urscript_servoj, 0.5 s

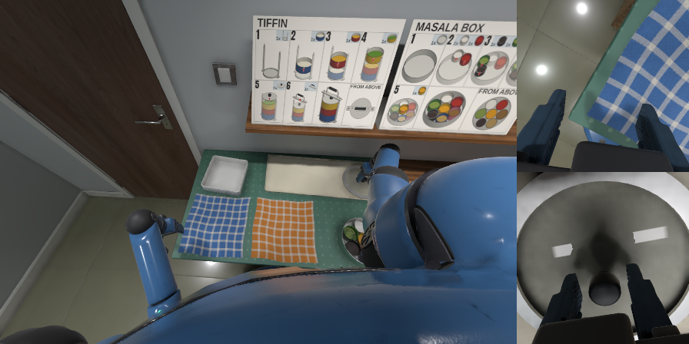R joints 54 49 22 0 -71 -34, 427 -687 30, 0 0 -100, -35 -94 0, 46. L joints 8 -9 121 1 -104 -8, 398 255 105, 15 0 -99, 0 -100 0, 70. Torso joints 719. Base. Camera 98 -20 852, 53 -16 -83, -28 -96 0
servoj([0.9376, 0.8519, 0.3880, 0.0039, -1.2391, -0.5863]) # right
rq_move(132) # right
servoj([0.1393, -0.1568, 2.1186, 0.0234, -1.8154, -0.1335]) # left
rq_move(65) # left
set_torso([0.719])
set_base([0.000, 0.000, 0.0000])

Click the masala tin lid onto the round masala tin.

servoj([0.9374, 0.8500, 0.3926, 0.0038, -1.2414, -0.5860]) # right
rq_move(218) # right
set_base([0.000, 0.000, 0.0002])
